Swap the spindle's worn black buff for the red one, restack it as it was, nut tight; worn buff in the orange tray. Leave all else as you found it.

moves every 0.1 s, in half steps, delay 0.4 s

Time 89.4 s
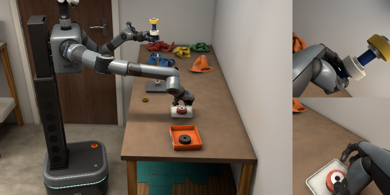C528 R549718632485591538593500536032t517513610i527579611m506544574r487540566e449652617 L510659742549500413413500451017t517469623i525436624m506435624r486457556e406712813

Rt500498503i500503504m500500504
Rt500492509i501512511m500505522 Lt504477492i499517494
Rt500482512i502521512m500529543
Rt500479509i502519508m500552543
Rt500482504i501514502m500553528
Rm500539508
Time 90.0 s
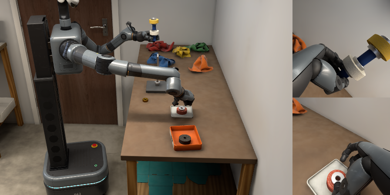C528 R548717632485591539593500536033t517513610i527580612m506544576r487540566e449653618 L510659742549500413413500451017t517469623i525436624m506435624r486457556e406712813

Rm500519500
hold
Rm500503500
hold
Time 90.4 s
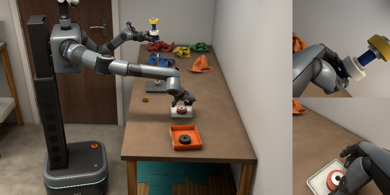C528 R548717632485591539593500536088t517491622i529603624m506588624r487540566e449653618 L510659742549500413413500451017t517469623i525436624m506435624r486457556e406712813

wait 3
R500508500t500508502i500498501m500498500
R500518500t500511502i500496501m500495500
R500522500e506502510
R500520500501500502500t500506500i500496500m500495500e509504511
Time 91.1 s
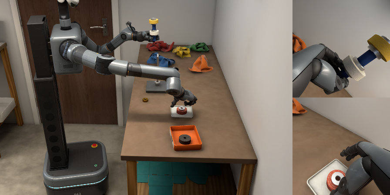C528 R548717632485591539593500536096t517488622i529606624m506607625r487540566e449653618 L510659742549500413413500451017t517469623i525436624m506435624r486457556e406712813

R500516500t500504500i500498499m500495500
R497516499t500504500m500495500
R498514501t500505500m500495500
R500514500t500506500i500498499m500495500
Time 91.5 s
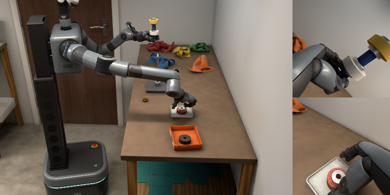C528 R548721632485591539593500536088t517497624i528600625m506603625r487540566e450654619 L510659742549500413413500451017t517469623i525436624m506435624r486457556e406712813

R500512500t500505500i500495500m500495500
R500510500t500505500i499494500m500495500
R500506500t500504500i499494500m500495500
Rt500504500i500495500m500495500
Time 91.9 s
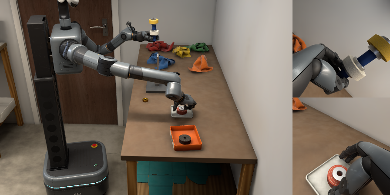C528 R548724632484590540593500536079t517502624i528597625m506597625r487540566e451656620 L510659742549500413413500451017t517469623i525436624m506435624r486457556e406712813

Rt500504500i499495500m500495500
Rt500504500i499495500m500495500
Rt500504500i499495500m500495500
Ri500495500m500495500
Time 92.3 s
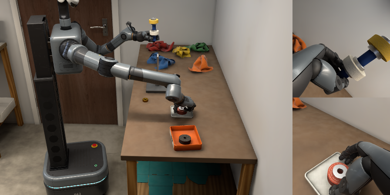C528 R548727632484590540593501536067t517508624i528591625m506591625r487540566e452657620 L510659742549500413413500451017t517469623i525436624m506435624r486457556e406712813

Rt500503500i500495500m500495500
Rt500498500i500499500m500495500
Rt500502500i500499500m500499500
Rt500509499i500497500m500498499r500500498
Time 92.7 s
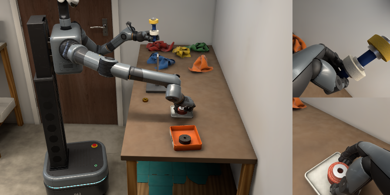C528 R548727632484590540593500536057t517512624i527585625m506585625r487540566e452657620 L510659742549500413413500451017t517469623i525436624m506435624r486457556e406712813

R498498501t501516498i500493500m500496499r500500497
R498486501t501516498i499492500m500494499
R498468501499500498500t501516498i499490499m500491499r500500497
R498450504r500500497
R493438509500498500500m500491499 L498498501501500502500
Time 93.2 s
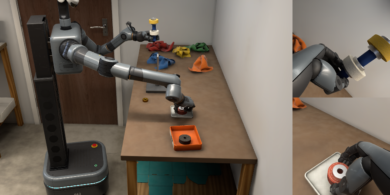C528 R548727632484590540593500536053t517512624i527582625m506582625r487540566e452657620 L510659742549500413413500451017t517469623i525436624m506435624r486457556e406712813

R487424522500492500500t502515498r500500497 L498498501502500503500
R482412536500488500500
R475410552500484500500e481454488 L500498500501500502500
R470410562501480502500r500501498e483456494 L500498500502500503500
